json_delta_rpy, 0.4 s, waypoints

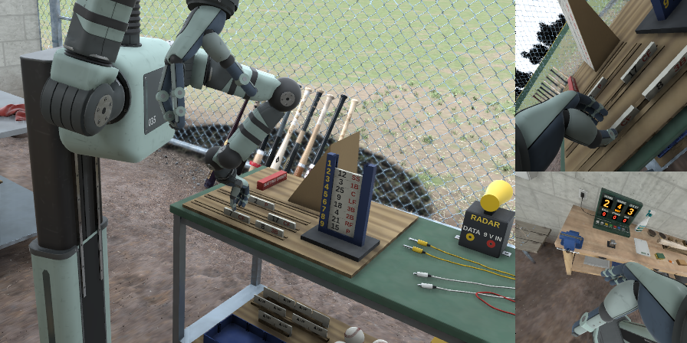R 398 -425 601, 48 -6 -88, -70 -63 -33, 81, tips 13 -10 103, 18 89 104, 3 90 105, -11 90 102. L 205 411 59, 0 0 -100, -38 -93 0, 25, tips 13 -20 104, 18 -58 105, 3 -58 105, -10 -58 102. Base. Camera 599 -1021 766, -22 90 -37, 96 26 7

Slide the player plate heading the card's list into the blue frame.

{"right": {"position": {"x": -0.1, "y": -0.4, "z": -0.1}, "rotation": {"roll": 0.0, "pitch": -0.1, "yaw": 0.0}}, "left": {"position": {"x": 0.1, "y": -0.7, "z": -6.1}, "rotation": {"roll": 0.0, "pitch": 0.1, "yaw": 0.0}, "grip": 0.25, "thumb": {"thumb_x": 0.0, "thumb_y": -4.0, "thumb_z": 0.0}, "index": {"index_x": 0.0, "index_y": 2.0, "index_z": 1.0}, "middle": {"middle_x": 0.0, "middle_y": 4.0, "middle_z": 0.0}, "ring": {"ring_x": 0.0, "ring_y": 3.0, "ring_z": 0.0}}}
